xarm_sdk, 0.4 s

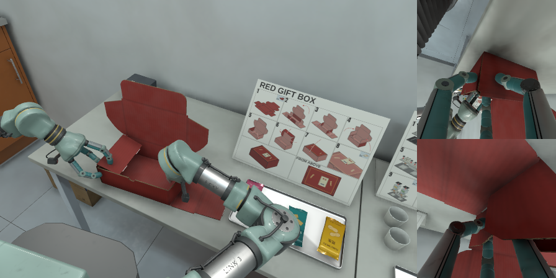R 544 -117 44, 52 16 -84, -5 99 15, 0, tips 0 -6 145, 5 7 145, -4 6 145. L 467 121 69, 18 -65 -74, 62 66 -42, 40, tips 0 27 146, 25 -13 146, -25 -15 147. Base. Camera -19 -334 746, 72 17 -67, 28 -96 6
right.set_servo_cartesian([544.3, -116.6, 44.0, 169.8, 31.2, 177.7])
right.set_gripper_position(0)
right.move_thumb(0.0, -5.9, 144.7)
right.move_index(5.5, 7.1, 144.5)
right.move_middle(-3.8, 6.2, 145.4)
left.set_servo_cartesian([467.4, 120.7, 69.4, -150.3, 31.4, 153.0])
left.set_gripper_position(240)
left.move_thumb(0.0, 26.9, 146.4)
left.move_index(24.7, -13.2, 146.5)
left.move_middle(-25.1, -15.0, 146.9)
base.move(0.0, 0.0, 0.0)

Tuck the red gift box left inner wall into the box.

right.set_servo_cartesian([543.8, -115.5, 41.1, 169.9, 30.6, 178.1])
right.set_gripper_position(235)
right.move_thumb(0.0, 22.2, 124.2)
right.move_index(-25.0, -15.0, 113.8)
right.move_middle(27.8, -17.0, 111.7)
left.set_servo_cartesian([464.7, 112.9, 56.0, -162.4, 27.7, 148.2])
left.set_gripper_position(224)
left.move_thumb(0.0, 27.9, 146.4)
left.move_index(23.2, -12.5, 146.5)
left.move_middle(-23.3, -12.2, 146.7)
